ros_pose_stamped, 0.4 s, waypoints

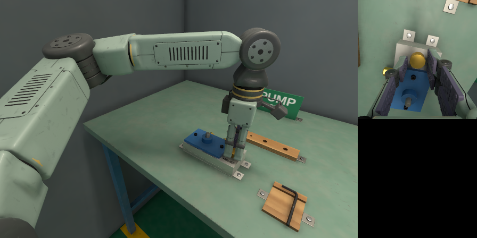R 596 -282 65, 0 0 -100, -94 35 0, 33. Camera 221 -183 373, 85 12 -52, 13 -99 -1
pose: {position: {x: 0.5963, y: -0.2815, z: 0.0654}, orientation: {x: 0.572, y: -0.820, z: 0.000, w: 0.000}}
gripper: {position: 0.0334}

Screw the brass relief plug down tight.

pose: {position: {x: 0.5962, y: -0.2807, z: 0.0654}, orientation: {x: 0.868, y: -0.496, z: 0.000, w: 0.000}}
